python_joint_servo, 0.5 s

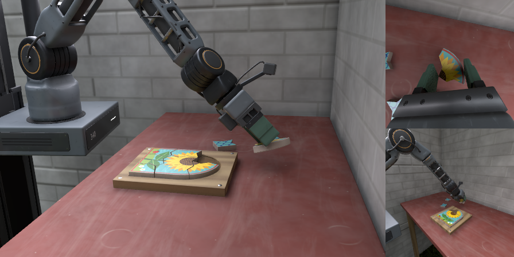R joints 24 40 99 100 12 47, 624 -214 934, 69 -10 -72, 13 -96 25, 56. Torso joints 519. Camera 563 -967 1176, -12 95 -29, 99 11 -3
arm.servo_j([0.425, 0.697, 1.730, 1.743, 0.202, 0.821])
arm.gripper.move(0.056)
torso.move(0.519)

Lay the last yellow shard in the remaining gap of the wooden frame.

arm.servo_j([0.549, 0.687, 1.749, 1.394, 0.511, 0.768])
arm.gripper.move(0.046)
